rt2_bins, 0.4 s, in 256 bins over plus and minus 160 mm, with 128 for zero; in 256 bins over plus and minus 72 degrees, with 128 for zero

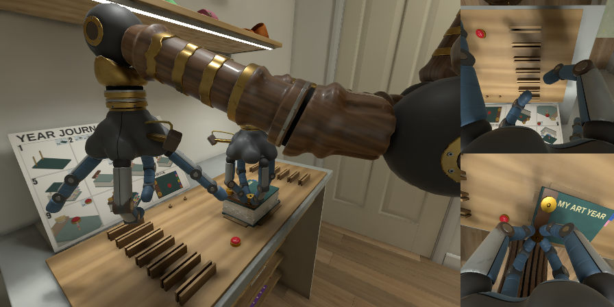R 517 73 893, -1 0 -100, -48 -88 0, 19, tips 0 -19 178, 19 0 179, 0 19 179, -19 0 179. L 586 334 956, -1 0 -100, -71 71 1, 38, tips 0 29 163, 146 0 158, 0 -29 163, -146 0 157. Base. Camera 249 504 1168, 59 -75 -30, -79 -61 -1

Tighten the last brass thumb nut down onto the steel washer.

0 128 128 128 128 127 127 250 128 126 129 130 127 130 128 130 130 126 128 129 128 128 128 128 128 128 206 128 128 128 128 128 128 128 128 128 128 128 128 128 128 128
